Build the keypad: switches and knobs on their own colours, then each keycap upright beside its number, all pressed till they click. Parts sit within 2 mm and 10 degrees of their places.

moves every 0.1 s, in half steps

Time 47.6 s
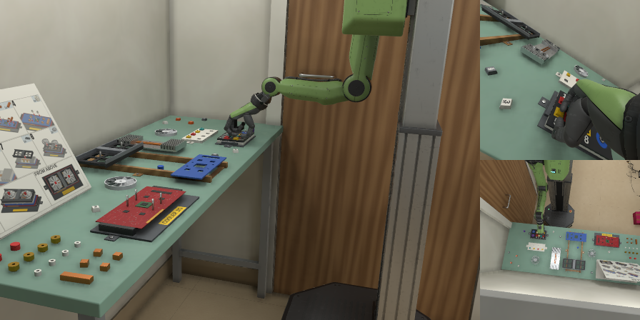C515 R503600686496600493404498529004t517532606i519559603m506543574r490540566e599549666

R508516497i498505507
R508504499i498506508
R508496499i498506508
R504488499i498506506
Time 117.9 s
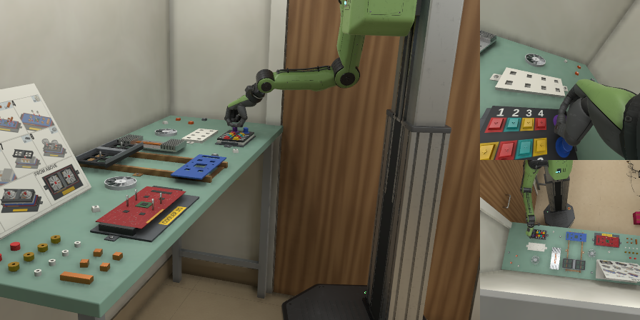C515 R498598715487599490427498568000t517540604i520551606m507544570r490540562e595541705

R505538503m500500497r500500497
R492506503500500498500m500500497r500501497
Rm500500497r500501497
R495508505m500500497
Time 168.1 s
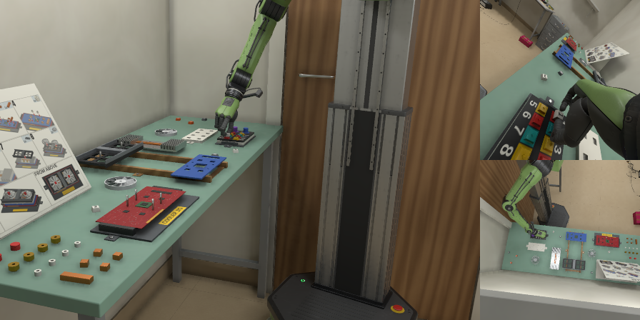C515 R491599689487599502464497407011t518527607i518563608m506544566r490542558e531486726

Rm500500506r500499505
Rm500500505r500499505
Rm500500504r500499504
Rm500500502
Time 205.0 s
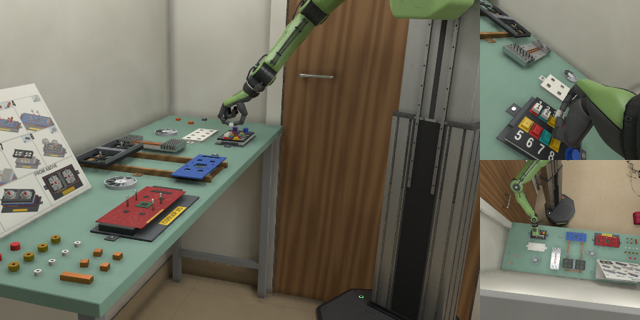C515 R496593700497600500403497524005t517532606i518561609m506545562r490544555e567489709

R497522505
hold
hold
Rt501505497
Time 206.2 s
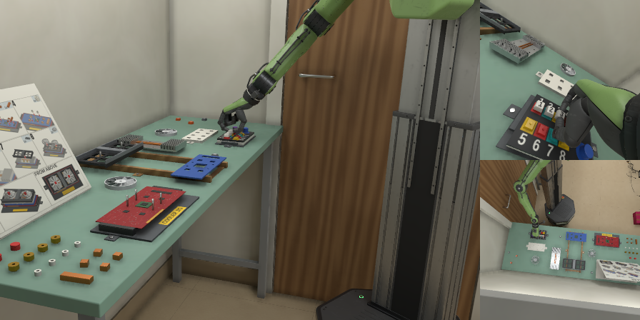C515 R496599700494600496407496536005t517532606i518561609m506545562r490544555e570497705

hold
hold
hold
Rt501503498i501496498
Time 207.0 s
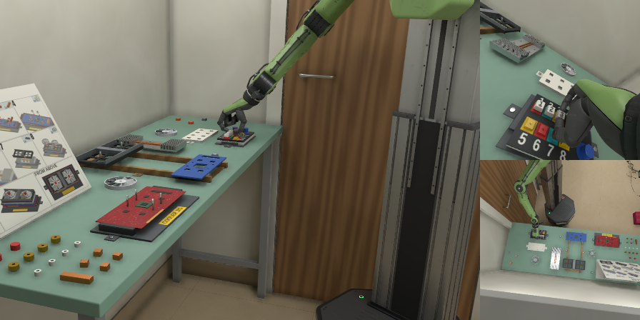C515 R496599700494600496407496536007t517531606i518562609m506545562r490544555e570498705

Rt500498500i499503500m500499503r500499503
Ri499502499m500498507r500499505
Rm500499508r500499505
Ri500500499m500499507r500499505
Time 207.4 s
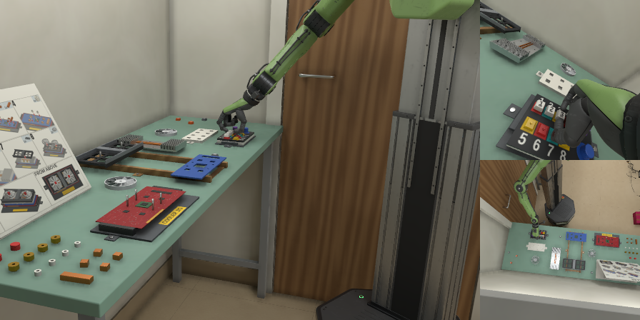C515 R496599700494600496407496536010t517529606i517565608m506543569r490542560e570498705

Rm500500505r500499505
Rr500498504
hold
Rr500499501
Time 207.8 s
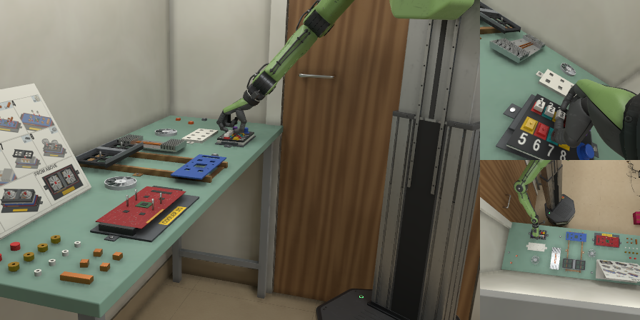C515 R496599700494600496407496536010t517529606i517565608m506543573r490540565e570498705

R500494500
R500486500m500500501
R500482500t501505500i501495500
R500486500
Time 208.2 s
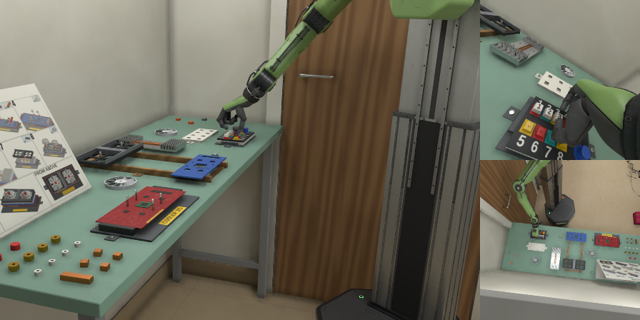C515 R496596700494600496407496536007t518531606i518563608m506543574r490540566e569495706

R502492498500514502500t500504500i500495500
R500498498501538506500i500497500
R499500496501542506500t500501500i501495500
R501500496501522504500t500502500i501495500
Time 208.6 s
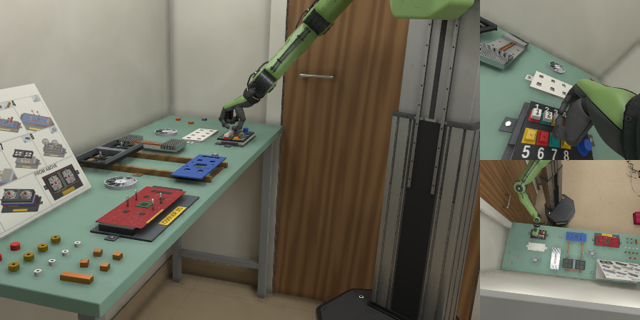C515 R496596700491600498417494556001t518534607i519557608m506543574r490540566e570497705

Rt500503500i500495500
Rt500503500i500495500
Rt500503500i500496500
Rt500503500
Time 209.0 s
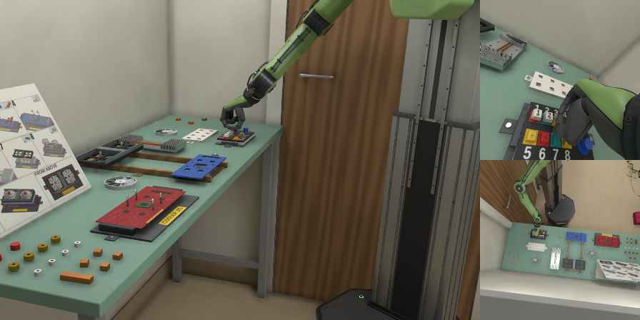C515 R496596700490600498418493556000t518537607i519553608m506543574r490540566e570497705

R500502500t500504500
R500504500t500504500
R500516500504500497500t500500499i500498499
R500534498507500495500t500502498i501496498m500500498r500500499
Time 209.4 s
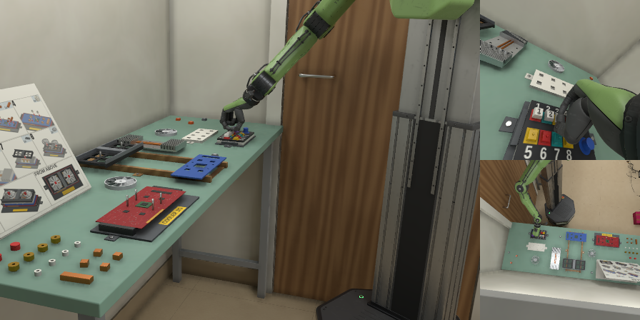C515 R495598700491600500418493556000t517540605i519552607m506543574r490540566e570499704

R500536498507500495500m500500497r500500497
Rt501504500i501495499m500500497
R500518500498500498500t501505500i501492499m500500497r500500497
R498498502492500501500m500500497r500500497
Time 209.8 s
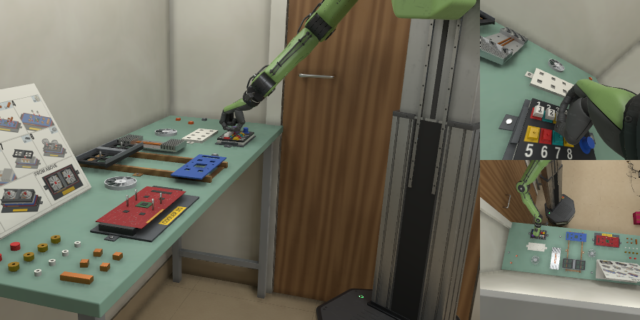C515 R496598700492600501418493556000t517542604i520553606m506543570r490540562e570501702

R498484502492500503500t501502500i501493499r500500498
R500478500494500503500t500496501i499503500m500500501r500500501
R502468502500498502500t500490502i498512500m500500505r500500505
R503456508504496501500t500487502i498515501r500500505
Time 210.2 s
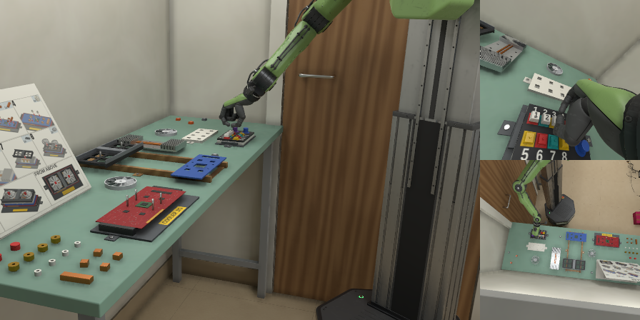C515 R495594700490599498417493556000t517537606i519556607m506543571r490540563e569495706

R501454508506496501500m500500502
R503462506506496499500t500496499i499505500m500501501
R504476501504496499500t500499499
Rm500500501
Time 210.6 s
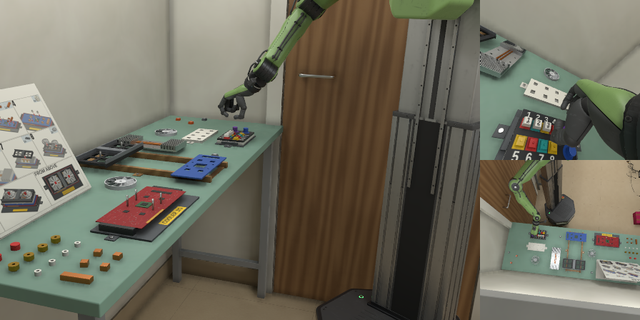C515 R496586701490599502416491553012t518528607i517567608m506544574r490540566e564483710

hold
R502500500
hold
B500500504
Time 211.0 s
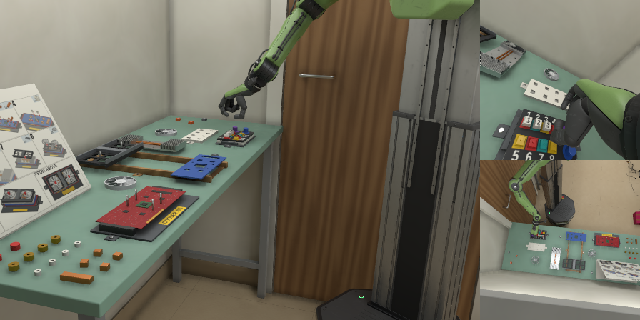C515 R496585701490599502416491553012t518528606i517567608m506543574r490540566e564483710

B500500516
B500500533
R499500496 B500500548
R499500494 B500500559
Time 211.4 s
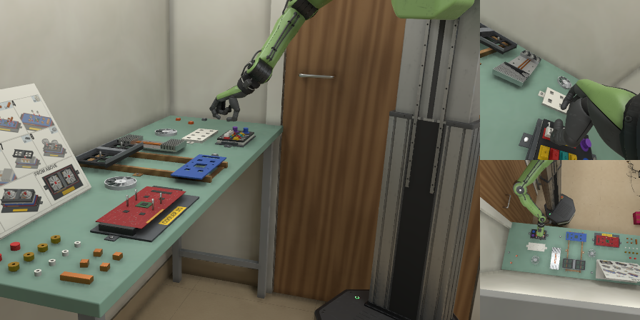C515 R488585685490599500410491543012t518528606i517567608m506543574r490540566e556483703

B500500566
B500500568
B500500565
B500500556
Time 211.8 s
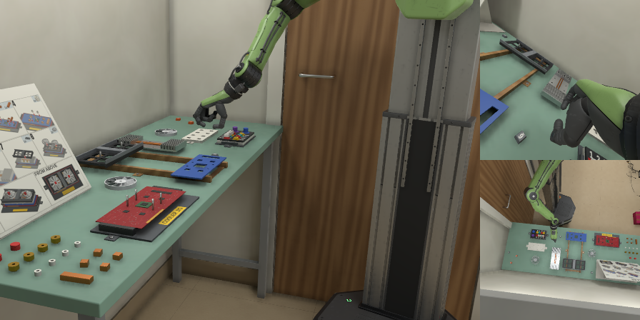C515 R477585653490599499403491524012t518528606i517567608m506543574r490540566e541483685

B500500545
B500500529
R500498502 B500500513
R501498504
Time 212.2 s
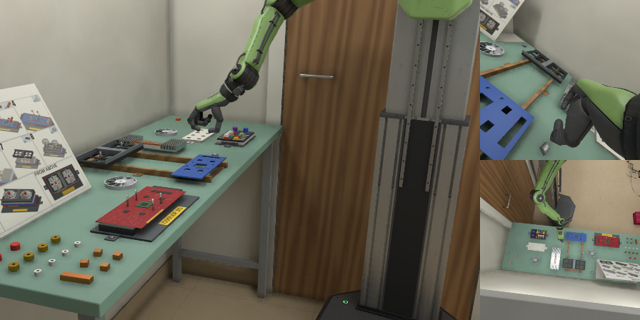C515 R475585641490599498402491517012t518528606i517567608m506543574r490540566e534483676

hold
hold
R500500500
hold
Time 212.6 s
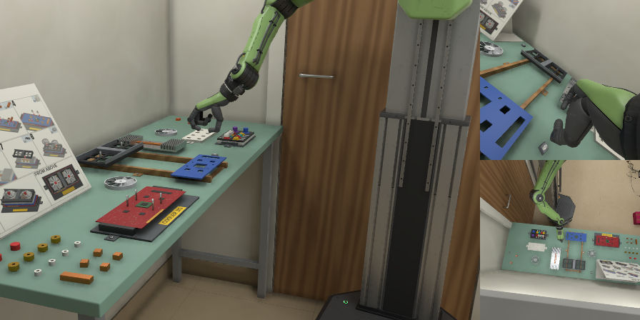C515 R475585642490600498402491517012t518528606i517567608m506543574r490540566e534483676

R500500500
hold
hold
R502498500504490497500t500498500i500501500
R504494501507478493500
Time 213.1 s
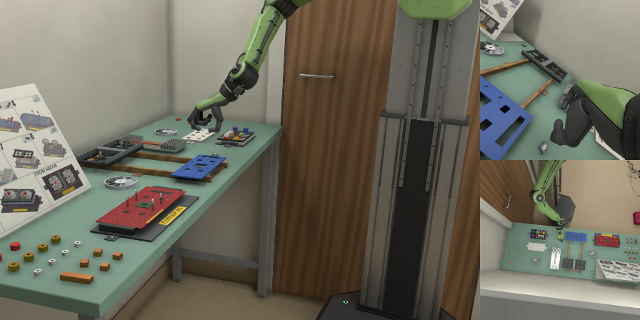C515 R475585642491600499401491514013t518527606i517567608m506543574r490540566e534482676

R507496503508464488500i500501500
R507500503507454484500
R509504506505450481500
R512508508501448482500
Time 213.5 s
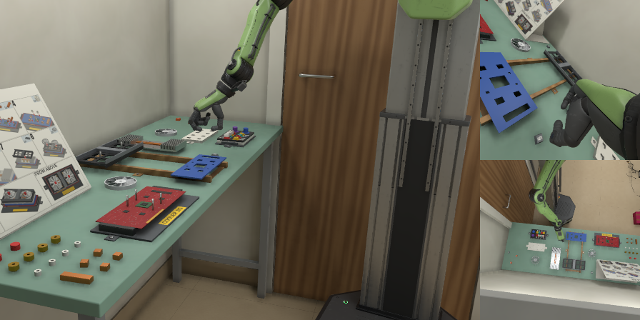C515 R477585643502600503402502482015t518526606i517568608m506543574r490540566e530475675

R514516510493450485500
R516524511486456490500
R521540513484468501500
R520558511488480510500
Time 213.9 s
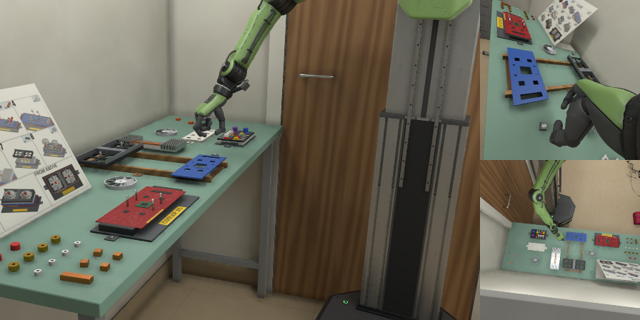C515 R480589645509600498412507453015t518526606i517568608m506543574r490540566e535482677

R515560503499494514500
R508552499506506513500
R504530497
hold
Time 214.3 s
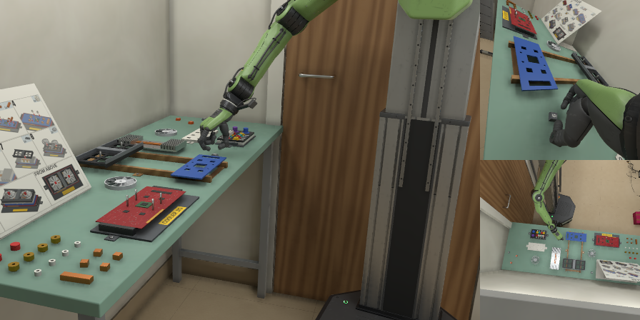C515 R483601646500600498413499451015t518526606i517568608m506543574r490540566e544496676

R500500500
hold
hold
R501506494500502502500
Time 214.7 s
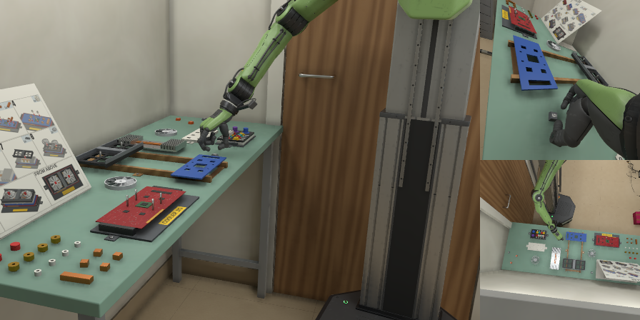C515 R483601646500600498413499451015t518526606i517568608m506543574r490540566e544496676

R502514489
R504520491501500504500
R501520496501500504500
R502512500
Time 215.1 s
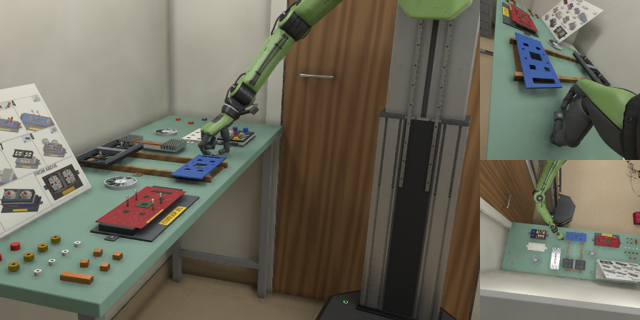C515 R483605644498600498413497452015t518526606i517568608m506543574r490540566e546500674

R500504500
hold
hold
Rt500504500i501496500
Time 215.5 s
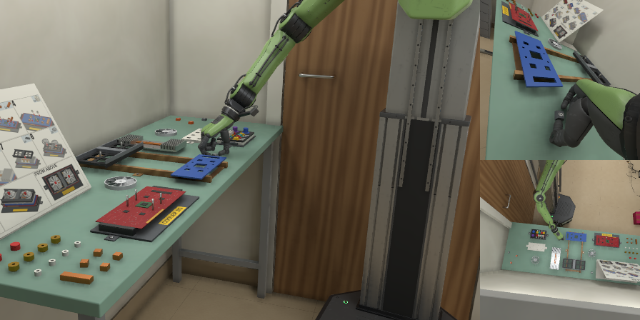C515 R483606645497600498412497452015t518526606i517568608m506543574r490540566e547501674

Rt500505500i501495500
Ri500495500
Ri500495500
Rt500501500i500495500
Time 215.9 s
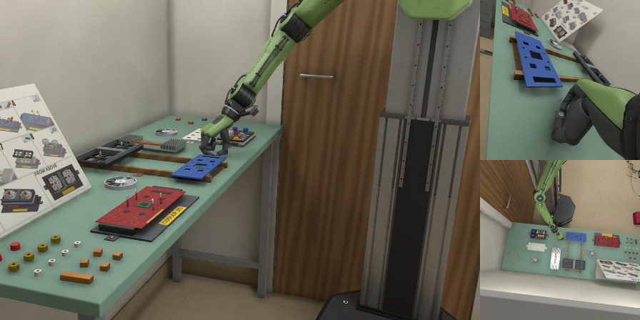C515 R483606644497600498412497452006t518531607i518561608m506543574r490540566e547501674

Rt500502500i501495500
Ri500499500
Rt500501499i500498499m500500499
Rt500503498i501496497m500500497r500501498
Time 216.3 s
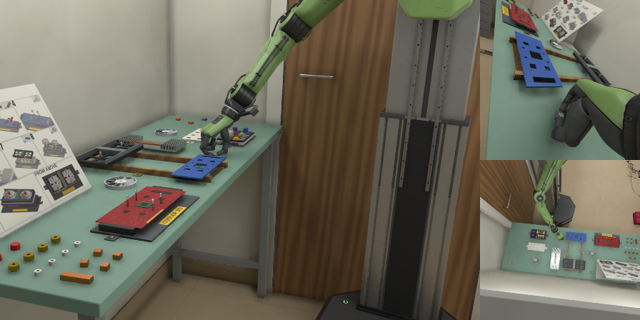C515 R483606644497600498412497452005t518531607i518560608m506543574r490540566e547501674

Rt500505497i501494496r500500497
Rm500500497r500500497
Rt500506497i501492496m500500497r500500497
Rm500500497r500500497
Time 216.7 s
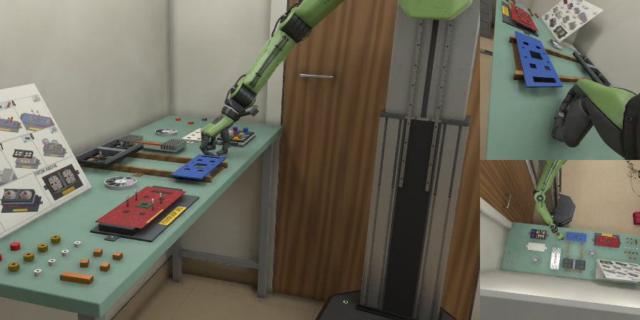C515 R483606645497600498412497452005t518532607i518560608m507543569r490541562e547501674

R502494500m500500497r500500497
R500486500500498498500
R493464505495492497500m500500497r500501497
R485444509491484494500
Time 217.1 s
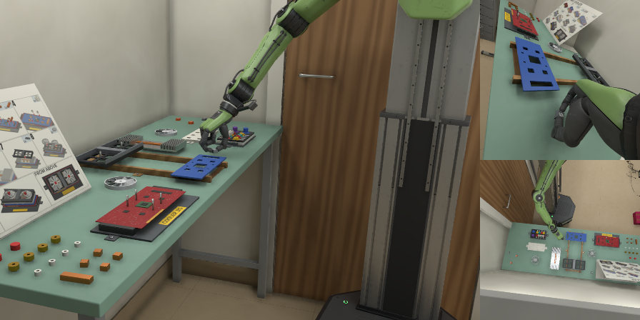C515 R482600645500600496415498448005t518532607i518560608m507543566r490541558e545497676

R489434506490478488500m500500497r500501498
R498434502491476483500
R506444497493478483500m500501498r500501499
R509458492495484485500
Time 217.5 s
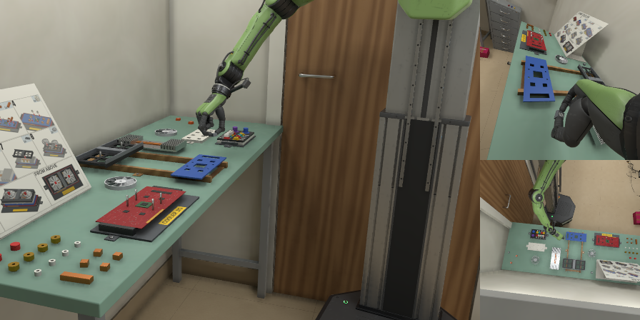C515 R482588645512599491424503435005t518532607i518560608m507544563r490542556e535483677

R507476495498492490500
hold
hold
hold
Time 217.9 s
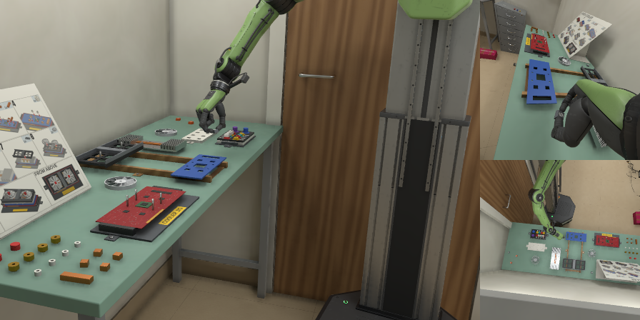C515 R483586644516598491426506433005t518532607i518560608m507544563r490542556e533479676

R485492484496500503500
R464486468495502507500
R439482446495510515500
R427484432496518521500
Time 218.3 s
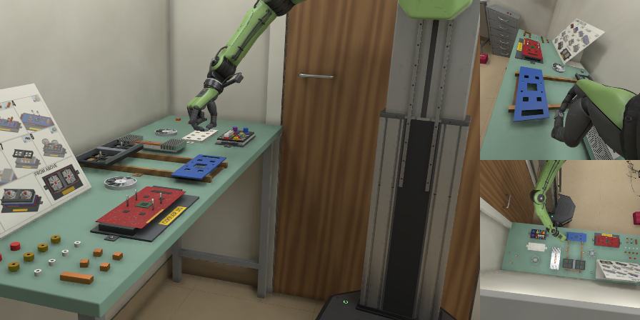C515 R473583636507599487423497437005t518532607i518560608m507544563r490542556e532480674

R434484437496518521500
R449486452495514517500
R473492474497508509500
hold
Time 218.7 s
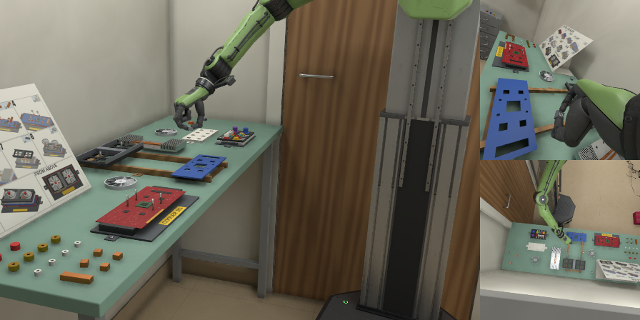C515 R464580627496599484418488444005t518532607i518560608m507544563r490542556e531484671

hold
R500500500 B500500499
B500500493
B500500481
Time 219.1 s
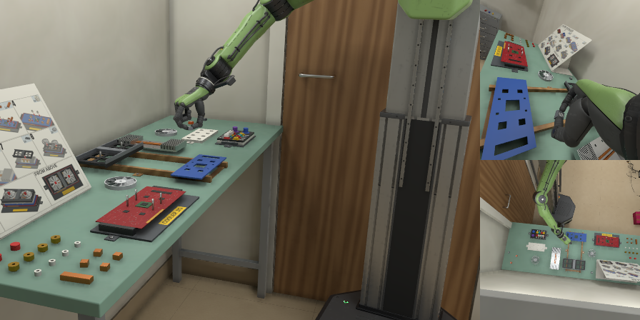C515 R464580629496599485417488445005t518532607i518560608m507544563r490542556e531484671

R500500502 B500500467
B500500454
R501500504 B500500444
B500500436
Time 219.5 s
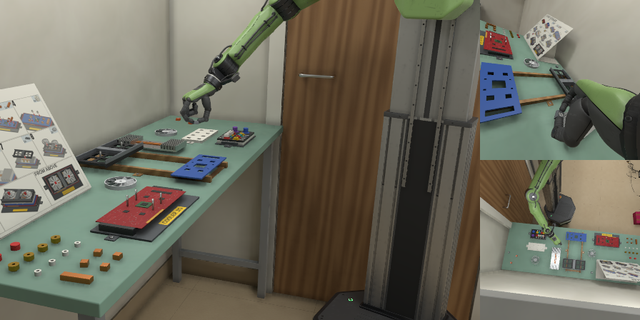C515 R467580651494599485411488455005t518532607i518560608m507544563r490542556e539484685

R500500502 B500500430
R500500502500502500500 B500500427
B500500426
B500500428
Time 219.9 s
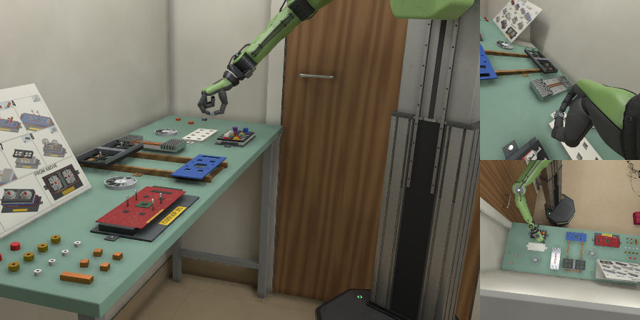C515 R480580693491599487403488479005t518532607i518560608m507544563r490542556e556484705

B500500433
R500500498 B500500440
B500500449
B500500461
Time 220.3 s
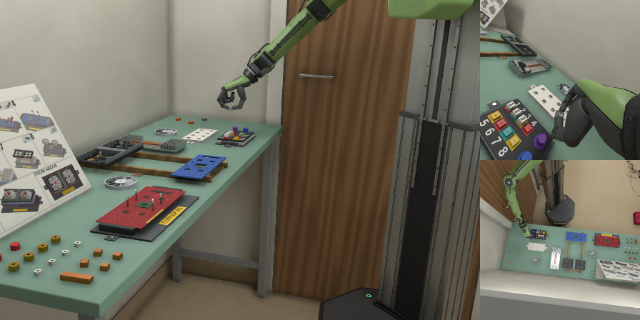C515 R495580719488599489401488497005t518532607i518560608m507544563r490542556e573484718

R499498496 B500500473
B500500486
R497498496500498500500
hold
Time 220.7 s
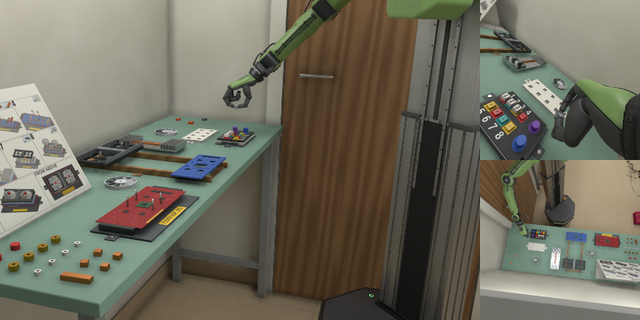C515 R499580723488599489401488500005t518532607i518560608m507544563r490542556e579484722

R500500498
hold
hold
R498498500500502500500
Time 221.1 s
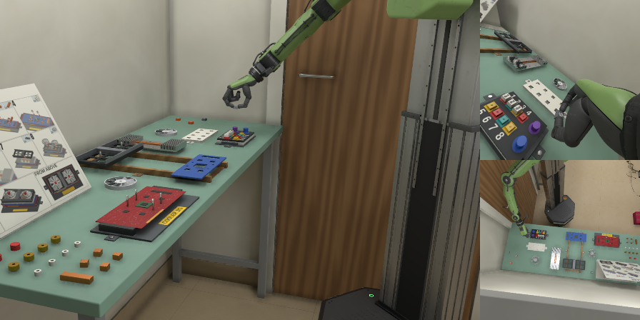C515 R499580723488599489401488500005t518532607i518560608m507544563r490542556e579484722

R491496504498510500500
R479494506498522502500
R471498509499538504500
R467504510499552506500
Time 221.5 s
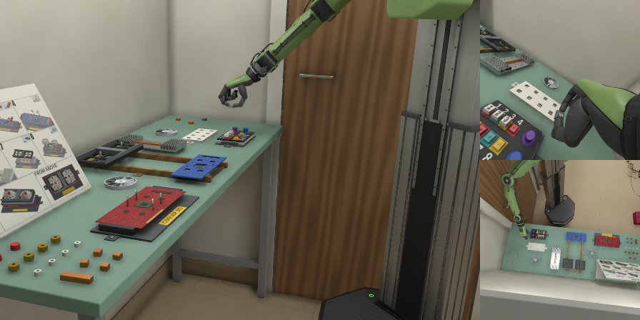C515 R494580725484598491403486521005t518532607i518560608m507544563r490542556e578485721

R471510509497558509500
R477512506497560509500
R482512503497562507500
R489510498497562507500t499506497m500501500r500501499
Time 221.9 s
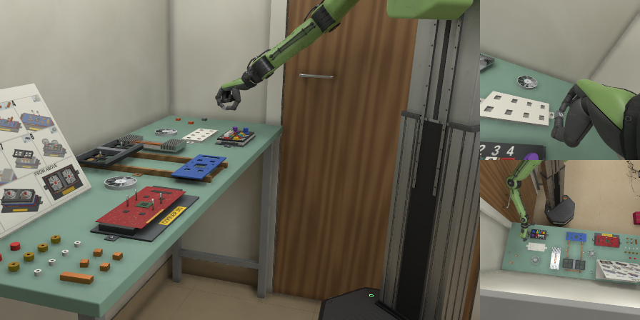C515 R489582726475597498424482563005t518532607i518560608m507544563r490543556e578494716

R497512492497562505500
R501512486494562503500
R510510478494562503500
R517510471494560501500
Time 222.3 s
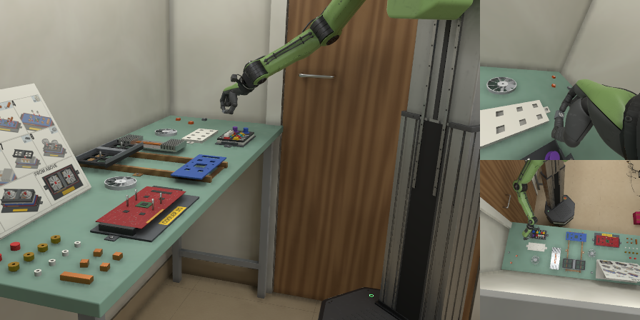C515 R490585723473596506461484591006t518532607i518560608m507545563r490543555e577505708

R521512460493560497500
R525512449493562495500
R529512436492562491500
R533512425492560487500
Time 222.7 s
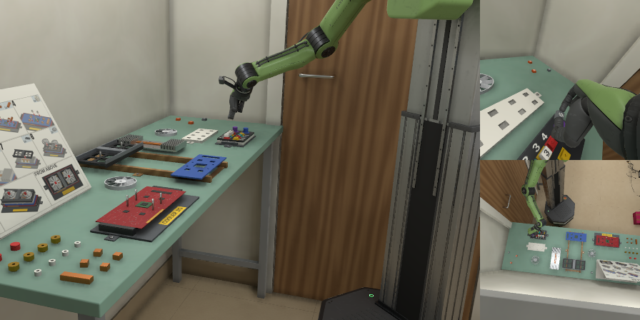C515 R496588710481598510506491599006t518532607i518560608m507545563r490543555e572515696

R535518414491558483500
R533524411491554481500
R526530430491538485500
R517534458494520489500
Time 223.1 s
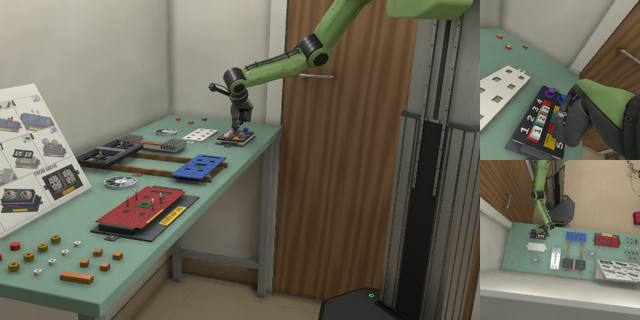C515 R502593695495599509536494593006t518532607i518560608m507545563r490543555e564521679

R509524482495508493500
hold
R500500500500500500500
hold
R500500500
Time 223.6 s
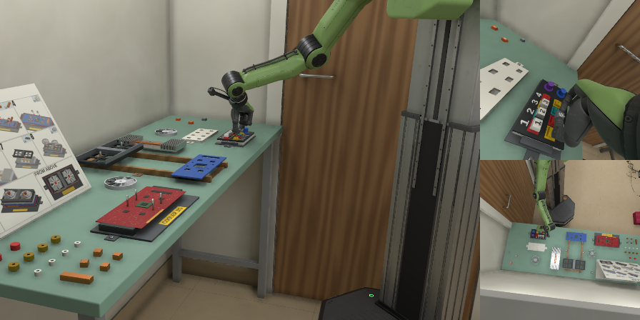C515 R503596692498600507540495592006t518532607i518560608m507545563r490543555e563522675

R498506498500504500500
R498512498498506500500
R497510496
R498506498
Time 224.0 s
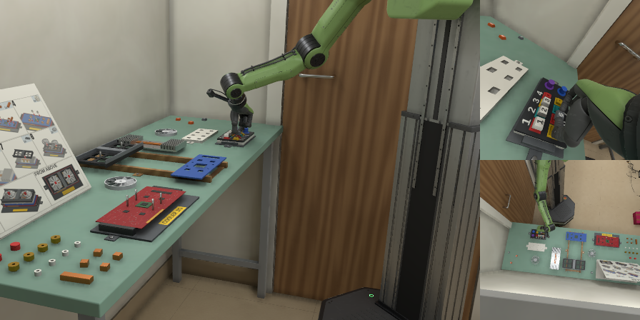C515 R503597692498600506542495591006t518532607i518560608m507545563r490543555e561522674

R500506500
hold
R502504500
R500504500500500500500
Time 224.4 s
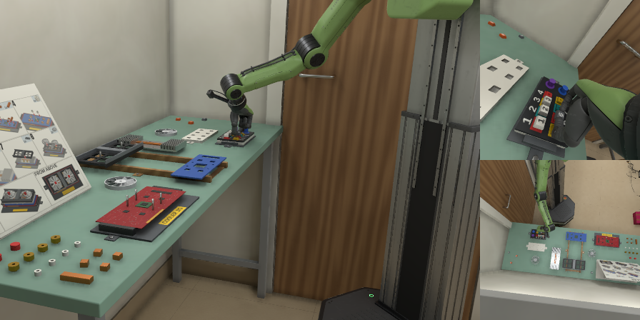C515 R503598692498600506542496591006t518532607i518560608m507545563r490543555e561522673

hold
hold
Rt499504498i501494497
Rt500501499i501498499
Rt500499500i500501500
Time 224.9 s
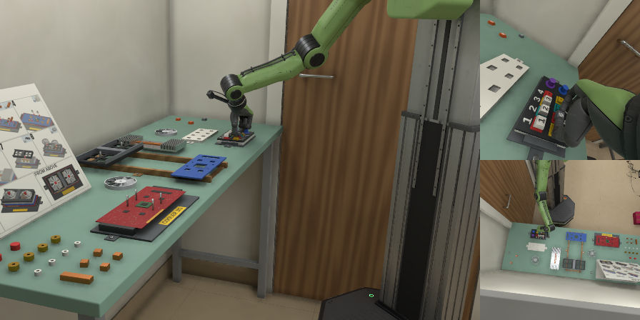C515 R503599692498600505542496591006t518532607i518560608m507545563r490543555e561522673

Rt500497500i500502500
Rt500496501i499504500
Rt500497500i499504500m500499502r500499502
Rt500499500m500499505r500499505
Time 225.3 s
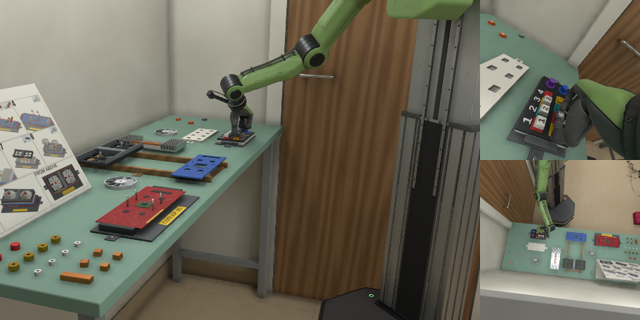C515 R503599692498600505542496591010t518529607i518563608m507545563r490543555e561522673

Rt500501499m500500506r500499505
Rm500500506r500499505
Rm500500505r500499505
Rm500499504r500499504
